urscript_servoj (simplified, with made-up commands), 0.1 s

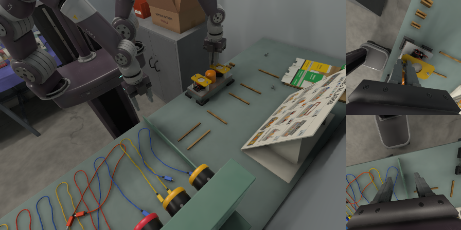R joints -44 15 32 101 0 32 45, 315 59 141, 0 0 -100, 2 100 0, 57. L joints 50 24 31 92 0 32 -126, 309 490 113, 0 0 -100, 97 25 0, 12. Torso joints 766. Base. Camera 812 -111 618, -56 34 -75, 63 76 -13
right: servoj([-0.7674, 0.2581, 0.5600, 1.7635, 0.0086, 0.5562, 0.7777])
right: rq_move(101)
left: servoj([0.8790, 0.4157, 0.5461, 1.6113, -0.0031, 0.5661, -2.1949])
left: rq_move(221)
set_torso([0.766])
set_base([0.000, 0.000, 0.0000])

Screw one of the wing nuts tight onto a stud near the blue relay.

right: servoj([-0.7677, 0.2592, 0.5595, 1.7623, 0.0084, 0.5571, 0.7783])
left: servoj([0.8813, 0.4191, 0.5450, 1.6079, -0.0030, 0.5683, -2.6684])
left: rq_move(255)
set_base([0.000, 0.000, 0.0001])
